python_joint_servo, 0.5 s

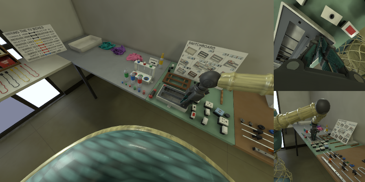R joints 123 53 48 131 -79 -60 -29, 549 -188 57, -2 14 -99, -99 -11 0, 8. Torso joints 579. Base. Camera 122 23 602, 60 20 -77, 31 -95 0
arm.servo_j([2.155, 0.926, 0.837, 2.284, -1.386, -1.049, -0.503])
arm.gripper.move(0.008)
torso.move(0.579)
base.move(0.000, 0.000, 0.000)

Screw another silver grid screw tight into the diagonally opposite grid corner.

arm.servo_j([2.197, 0.904, 0.786, 2.302, -1.508, -1.015, 0.420])
arm.gripper.move(0.000)
